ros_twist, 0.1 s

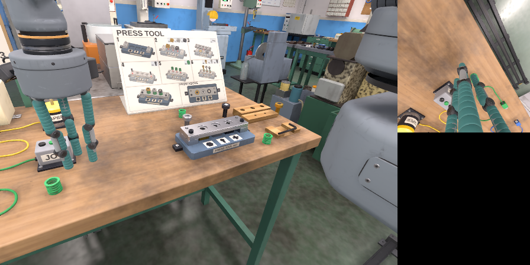R 458 427 68, 0 -1 -100, -99 -11 0, 35. Camera 49 396 335, 74 -45 -50, -48 -87 7

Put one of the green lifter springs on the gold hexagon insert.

twist: {linear: {x: -0.009, y: 0.141, z: -0.024}, angular: {x: 0.03, y: -0.09, z: 0.61}}
gripper: {position: 0.035}
